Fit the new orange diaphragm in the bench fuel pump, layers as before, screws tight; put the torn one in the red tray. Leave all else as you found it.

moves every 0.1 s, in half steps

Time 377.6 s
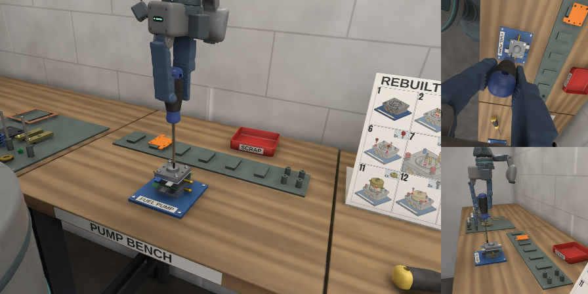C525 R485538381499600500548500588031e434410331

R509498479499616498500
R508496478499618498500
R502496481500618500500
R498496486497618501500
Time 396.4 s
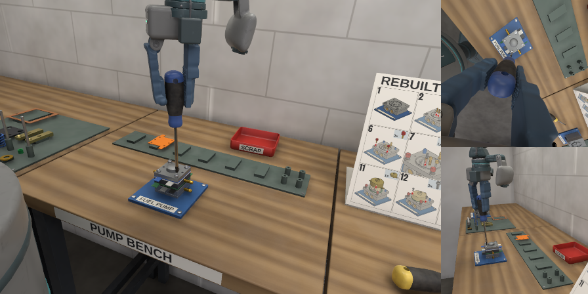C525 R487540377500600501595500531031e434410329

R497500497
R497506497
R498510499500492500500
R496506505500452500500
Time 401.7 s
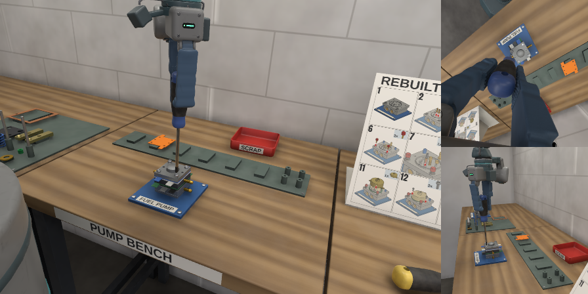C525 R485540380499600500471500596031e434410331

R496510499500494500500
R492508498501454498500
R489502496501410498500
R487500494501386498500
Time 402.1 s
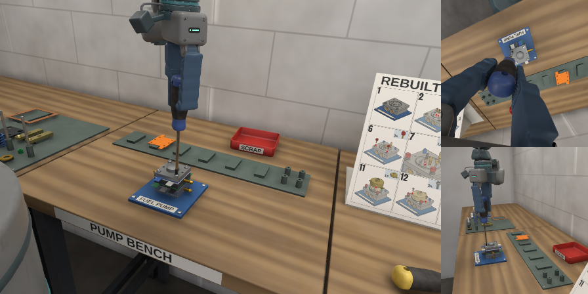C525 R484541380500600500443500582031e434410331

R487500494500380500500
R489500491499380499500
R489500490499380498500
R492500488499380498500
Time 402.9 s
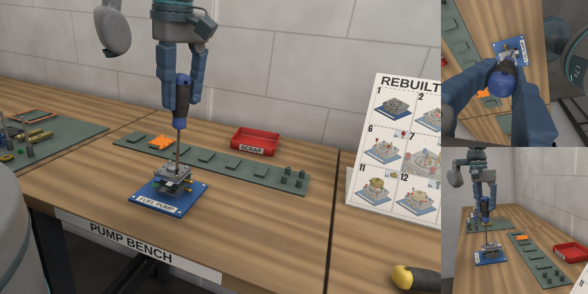C525 R482541377499600501425500434031e432410329

R504500490500380497500
R506500491500380497500
R508500492501380497500
R509500496502380498500
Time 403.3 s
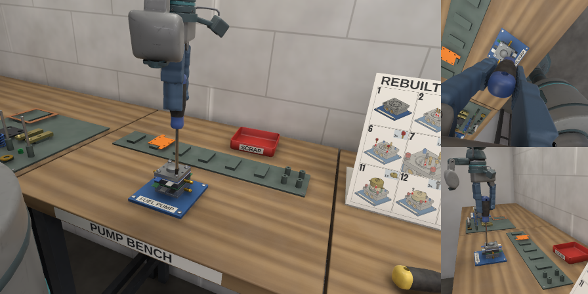C525 R483541375499600500500500400031e433410328

R510500498500386498500
R506500499500426498500
hold
hold
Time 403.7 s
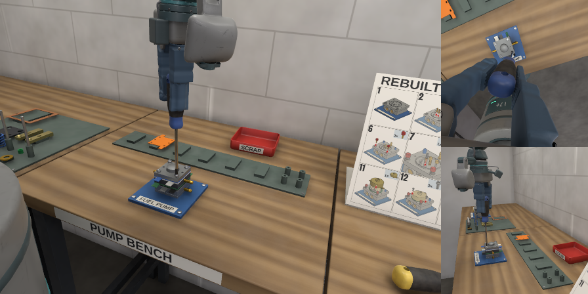C525 R484541375499600499551500414031e434410329

R498500499501500498500
hold
hold
R498492499501500498500
R498486499501508498500
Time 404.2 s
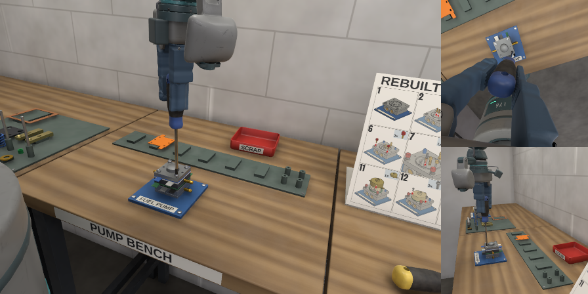C525 R484541375499600499551500414031e434410329

R491486499501548498500
R483492502501592498500
R477496503500618500500
R478498507500622502500
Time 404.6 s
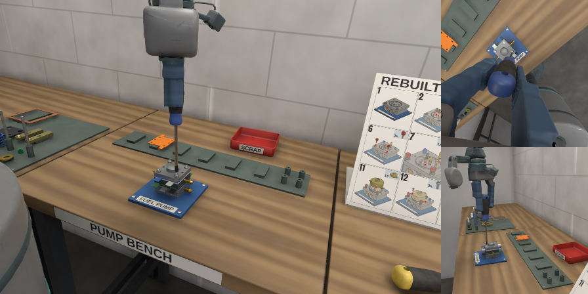C525 R482539375501600500500500400031e431409327

R480498510500622502500
R482498510500622502500
R483496510501622502500
R486496511500622503500
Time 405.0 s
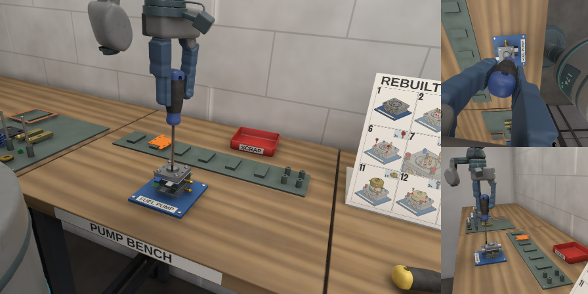C525 R479540378500600500424500435031e430409328

R488498514499622502500
R491498513499622502500
R492498512500622500500
R495496510500624500500
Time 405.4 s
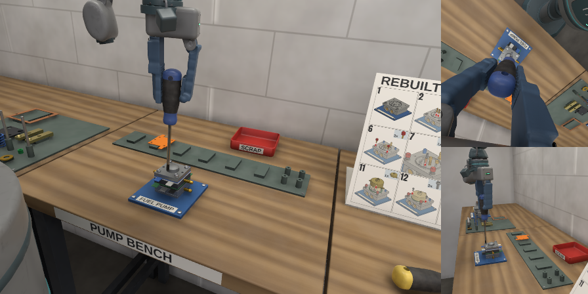C525 R477540381500600500401500516031e430409329

R497496509500624500500
R498498507500622500500
R499498506500622500500
R499498504500622500500
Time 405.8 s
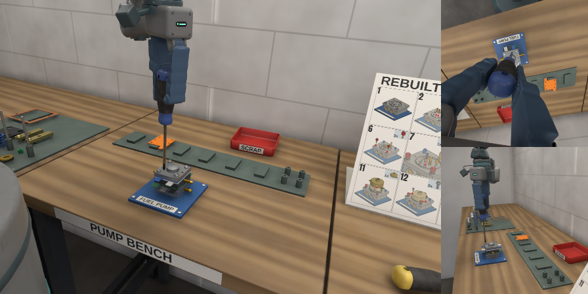C525 R477540383500600500449500586031e430409330

R499496502500622500500
R500498500500622500500
R500498496500624500500
R497498494500624500500
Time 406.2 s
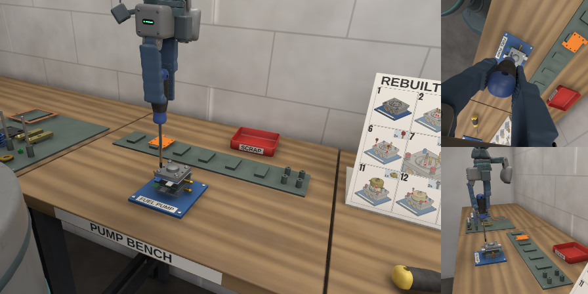C525 R477540383500600500533500594031e431410330

R496496493498622501500
R495496491498622501500
R496498490499622499500
R496498488498622499500
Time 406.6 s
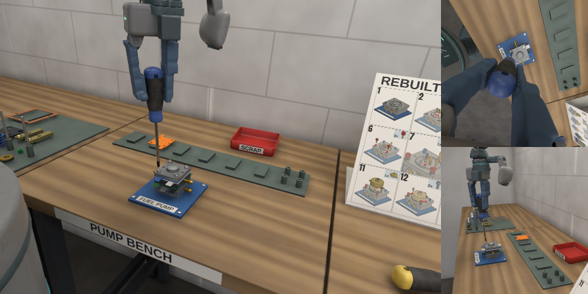C525 R477540382500600500589500545031e430409330

R494496487500622500500
R494496489500616502500
R493500492500576500500
R497502497498530501500
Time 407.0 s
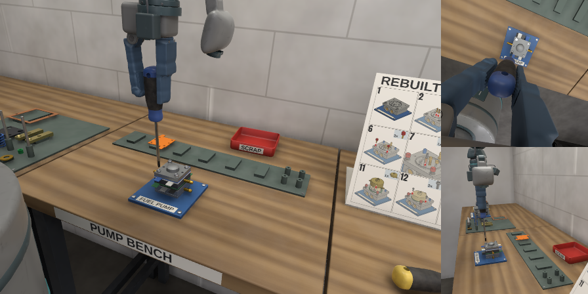C525 R476540380500600500592500462031e429409328

R497502499
R498500501500500500500
R497498499
hold
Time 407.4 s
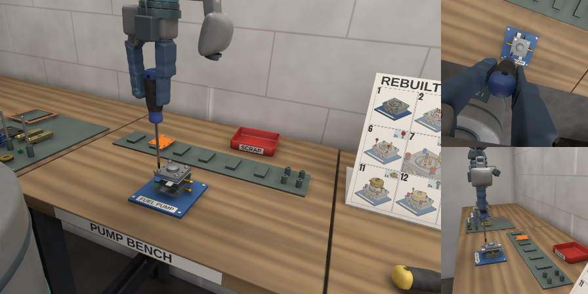C525 R476540380500600500592500460031e430409329

hold
hold
R499498498
R498500496
R498504496
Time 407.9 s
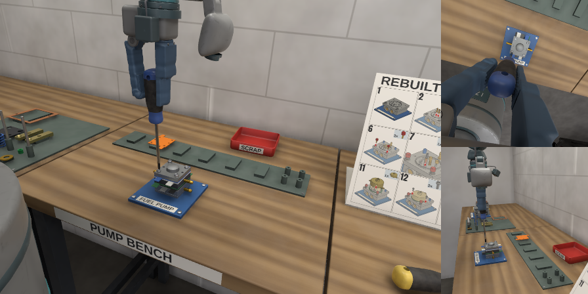C525 R476541379500600500592500460031e430409329

R497508499500494500500
R501506502500452500500
R504502505502408499500
R502500508502382499500
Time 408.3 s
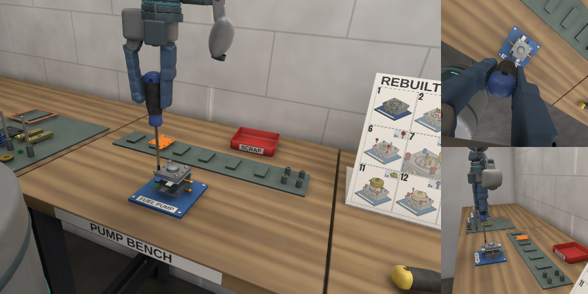C525 R477542380499600500600501501031e431409330

R501500510502376498500
R498500512500376498500
R497500509501376498500
R495500508503376499500
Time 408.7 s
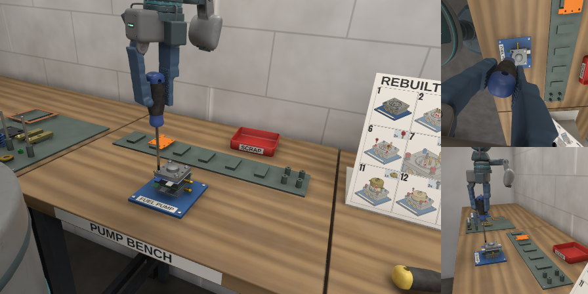C525 R477542383500600499563501578031e432410332

R493500507503376500500
R490500506502376499500
R487500505501376497500
R486500502502376498500
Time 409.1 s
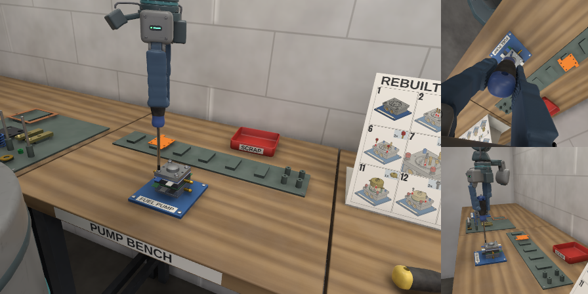C525 R475542384500600500481500598031e431410332

R488500499502376500500
R489502496502376501500
R487502495501376498500
R488502492501376499500
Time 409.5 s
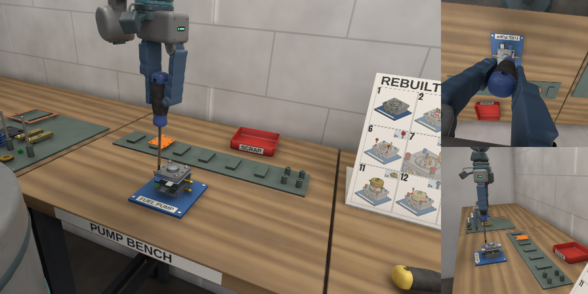C525 R473542384500600500413500548031e430410331

R490502490502376499500
R494502490502378499500
R494502489500378498500
R497502488500376498500
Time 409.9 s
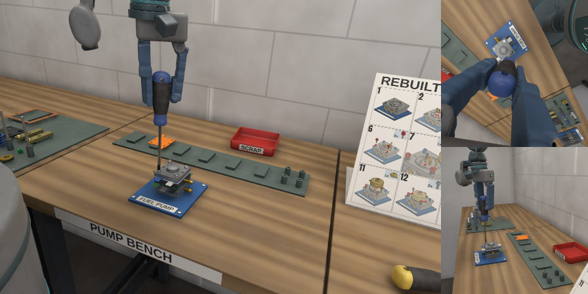C525 R472542382500600500406500465031e429409330

R499502487501376498500
R503502486501376498500
R505502488501384498500
R504502492500424497500
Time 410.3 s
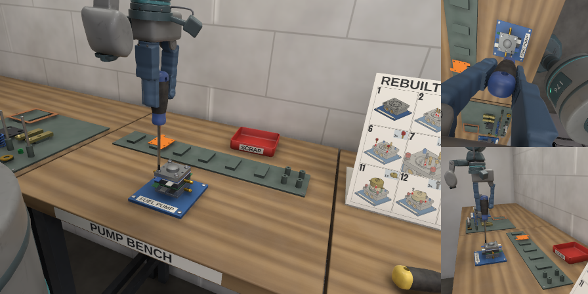C525 R472542380499600500463500407031e429409329

hold
hold
hold
R499494498
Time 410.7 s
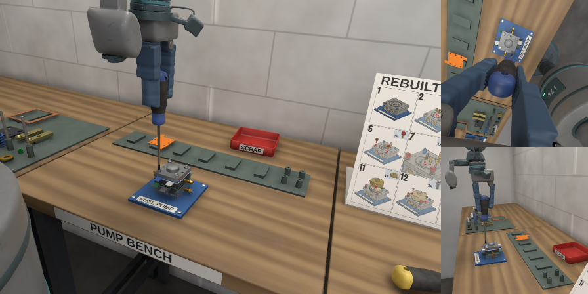C525 R472542380499600500468500405031e429409329

R499488498499508498500
R496486501499546498500
R492492503500590500500
R492496506501614502500
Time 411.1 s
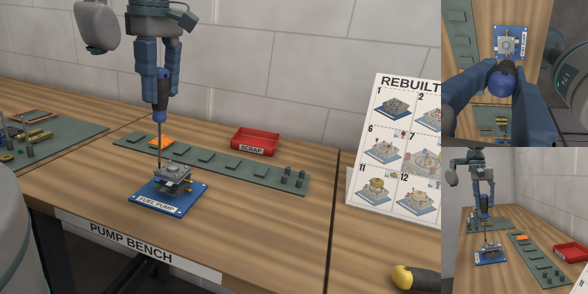C525 R472540380500600500440500420031e427408328

R496498508501618502500
R499498510500618500500
R500498509500618500500
R501498509499618502500
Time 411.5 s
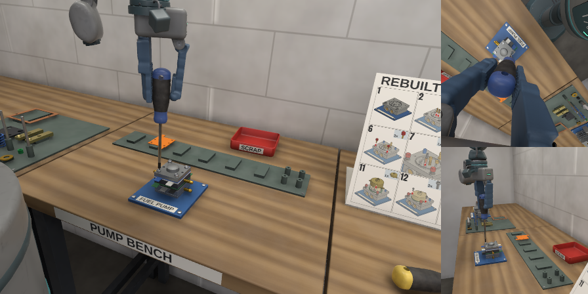C525 R472540383500600500400500501031e428409329

R503496506500618502500
R507496505500618500500
R508496504500618500500
R508498502500618500500
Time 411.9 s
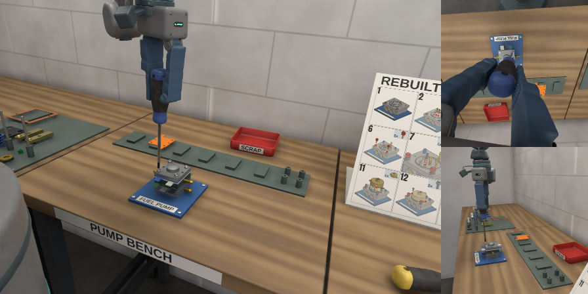C525 R473540384500600500427500568031e429409330

R510498499500618500500
R510498497500618500500
R509496495500618500500
R507496493500618500500
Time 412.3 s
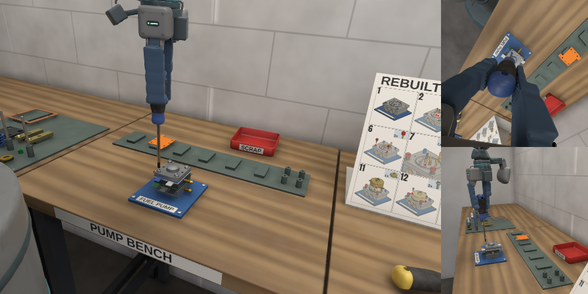C525 R476540384500600500512500599031e430409331

R506498492500610500500
R503498495500572500500
hold
R497498499499504498500
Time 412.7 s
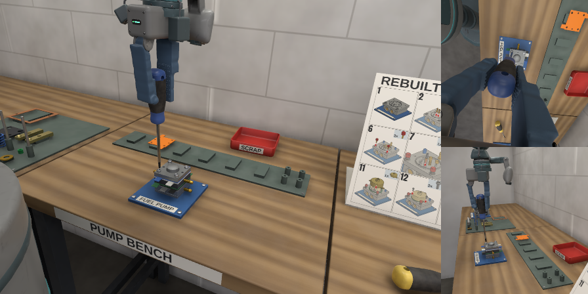C525 R477540383500600501552499585031e431409330

hold
R498498497500502500500
hold
hold
